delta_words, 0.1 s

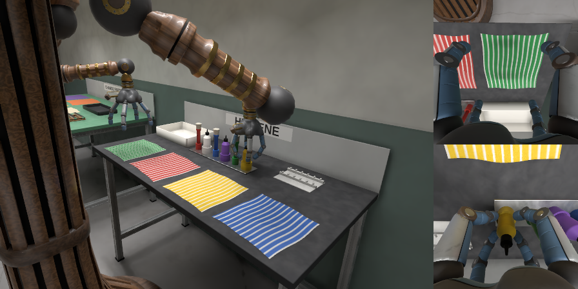R 153 454 1150, 0 100 0, 2 0 100, 51, tips 0 -35 178, 35 0 178, 0 35 178, -35 0 179. L -446 361 1357, 0 100 0, -100 0 1, 191, tips 0 106 179, 105 0 179, 0 -105 179, -105 0 179. Base. Camera 529, 1 33 94, 100 -2 0

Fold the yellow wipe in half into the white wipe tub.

R left 1 up 12 close 8t500501500i498500499m500498500r503500499 L right 10 down 1 near 9 tipaway 0 close 20t500490500i489500500m500511500r511500500 B500500500
